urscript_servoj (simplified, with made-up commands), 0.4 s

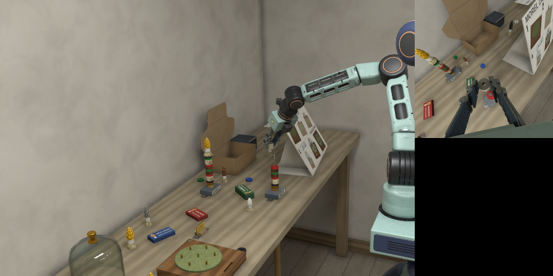R joints 78 43 81 108 -83 53 -109, 587 -250 236, 50 -34 -79, -57 -82 0, 31. Torso joints 314. Base. Camera -139 1496 891, 48 -82 -31, -87 -49 -7
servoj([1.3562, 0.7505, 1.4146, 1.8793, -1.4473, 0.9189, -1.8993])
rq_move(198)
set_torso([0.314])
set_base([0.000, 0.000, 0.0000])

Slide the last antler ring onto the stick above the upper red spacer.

servoj([1.3543, 0.7526, 1.3987, 1.8729, -1.4597, 0.9126, -1.9011])
rq_move(220)
